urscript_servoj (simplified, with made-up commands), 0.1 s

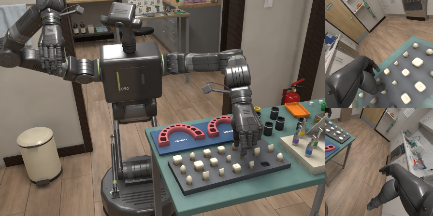R joints 153 58 -81 109 -75 107 -126, 379 -256 286, 0 0 -100, 100 0 0, 96, tips 15 -12 123, 21 106 124, 4 106 125, -13 107 122, -28 104 102. L joints 119 36 -97 58 87 -65 22, 722 288 87, 0 -1 -100, -100 3 0, 23, tips 14 -21 124, 15 -73 125, 6 -43 74, -10 -40 66, -21 -39 60. Torso joints 158. Base. Camera 1396 -35 617, -87 12 -47, 15 99 -4
right: servoj([2.6750, 1.0173, -1.4133, 1.9088, -1.3096, 1.8753, -2.1989])
right: rq_move(0)
right: set_thumb([0.015, -0.012, 0.123])
right: set_index([0.021, 0.106, 0.124])
right: set_middle([0.004, 0.106, 0.125])
right: set_ring([-0.013, 0.107, 0.122])
right: set_little([-0.028, 0.104, 0.102])
left: servoj([2.0787, 0.6282, -1.6974, 1.0063, 1.5270, -1.1361, 0.3835])
left: rq_move(195)
left: set_thumb([0.014, -0.021, 0.124])
left: set_index([0.015, -0.073, 0.125])
left: set_middle([0.006, -0.043, 0.074])
left: set_ring([-0.010, -0.040, 0.066])
left: set_little([-0.021, -0.039, 0.060])
set_torso([0.158])
set_base([0.000, 0.000, 0.0000])

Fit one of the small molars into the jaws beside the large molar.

right: servoj([2.6761, 1.0173, -1.4125, 1.9092, -1.3080, 1.8760, -2.1977])
left: servoj([2.0581, 0.5154, -1.7353, 0.8941, 1.4491, -1.1423, 0.5502])
left: rq_move(194)
left: set_thumb([0.015, -0.021, 0.124])
left: set_index([0.015, -0.074, 0.125])
left: set_ring([-0.010, -0.040, 0.065])
left: set_little([-0.022, -0.039, 0.060])
set_base([0.000, 0.000, 0.0002])
